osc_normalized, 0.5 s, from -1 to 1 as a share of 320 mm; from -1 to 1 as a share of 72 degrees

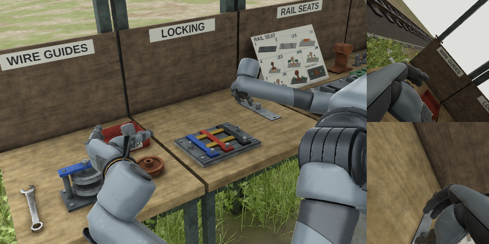R 670 -352 84, -11 -48 -87, 97 -23 0, 44, tips 16 16 123, 26 77 125, 6 77 124, -13 40 66. L 457 386 308, 48 -87 -11, -87 -49 10, 96, tips 17 13 122, 29 -106 123, 6 -107 125, -18 -107 121. Base. Camera -129 744 663, 66 -61 -44, -70 -71 -6

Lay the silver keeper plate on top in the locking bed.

[-0.002, -0.286, -0.044, -0.124, 0.026, 0.012, 0.08, 0.000, 0.000, 0.000, 0.000, 0.000, 0.000, 0.000, 0.000, 0.000, 0.000, 0.000, 0.000, 0.000, 0.000, 0.000, 0.000, 0.000, 0.000, -1.00, 0.000, 0.000, 0.000, 0.000, 0.000, 0.000, 0.000, 0.000, 0.000, 0.000, 0.000, 0.000, 0.000, 0.000, 0.000]
